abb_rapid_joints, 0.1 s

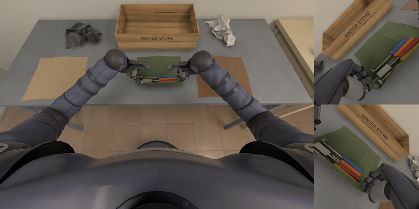R joints 31 30 -43 116 25 -92 43, 488 -122 70, -13 0 -99, 98 12 -13, 0, tips 15 52 119, 21 56 125, 3 57 125, -13 50 122, -27 52 110. L joints 33 29 -45 114 26 -91 44, 495 111 70, -12 0 -99, -98 14 12, 0, tips 16 -44 121, 21 -58 124, 4 -57 124, -13 -55 122, -28 -57 110. Torso joints 709. Base. Head 0 66. Camera 110 0 597, 41 0 -91, 0 -100 0
T_ROB_R: MoveAbsJ [30.8,29.8,-43.0,115.9,25.0,-91.9,43.4], vmax, fine, tool0;
T_ROB_R: g_MoveTo 0.0;
T_ROB_R: Set_thumb [14.8,52.4,118.6];
T_ROB_R: Set_index [20.7,55.6,124.8];
T_ROB_R: Set_middle [3.0,56.5,125.2];
T_ROB_R: Set_ring [-12.5,50.3,121.8];
T_ROB_R: Set_little [-27.2,52.3,109.5];
T_ROB_L: MoveAbsJ [33.2,29.3,-45.5,113.9,25.8,-90.7,44.1], vmax, fine, tool0;
T_ROB_L: g_MoveTo 0.0;
T_ROB_L: Set_thumb [15.6,-43.8,121.4];
T_ROB_L: Set_index [21.1,-57.8,124.1];
T_ROB_L: Set_middle [3.9,-56.5,123.8];
T_ROB_L: Set_ring [-12.5,-54.6,121.9];
T_ROB_L: Set_little [-28.0,-56.6,109.5];
Set_torso [709.4];
Set_base [0.0,0.0,0.0];
Set_head [0.1,65.9];

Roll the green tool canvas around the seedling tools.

T_ROB_R: MoveAbsJ [32.6,29.1,-42.2,114.4,27.7,-93.4,42.1], vmax, fine, tool0;
T_ROB_R: Set_thumb [20.6,77.7,101.9];
T_ROB_R: Set_index [19.7,33.7,113.8];
T_ROB_R: Set_middle [4.9,44.2,119.5];
T_ROB_R: Set_ring [-12.5,50.7,121.8];
T_ROB_R: Set_little [-27.1,52.3,109.5];
T_ROB_L: MoveAbsJ [35.1,28.5,-44.7,112.4,28.4,-92.2,42.8], vmax, fine, tool0;
T_ROB_L: Set_thumb [16.5,-49.0,119.4];
T_ROB_L: Set_index [20.8,-53.6,122.6];
T_ROB_L: Set_middle [3.9,-56.5,123.9];
T_ROB_L: Set_ring [-12.6,-54.5,121.9];
T_ROB_L: Set_little [-27.9,-56.6,109.5];
Set_base [-0.1,0.0,0.0];
